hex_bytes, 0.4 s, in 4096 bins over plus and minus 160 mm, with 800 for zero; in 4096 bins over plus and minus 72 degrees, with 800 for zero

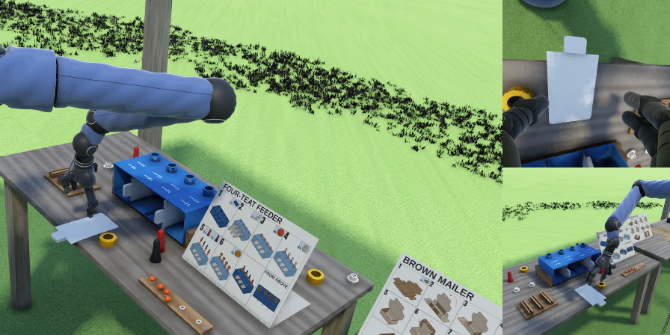R -451 963 1605, -14 94 30, -69 -31 65, 106, tips 0 -65 177, 15 62 178, -15 64 178. Base. Camera 1093, 6 43 90, 99 -14 0

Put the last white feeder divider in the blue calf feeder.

9A66B87EB66C77B85677980086080180073C7FF80074D7FF800800800
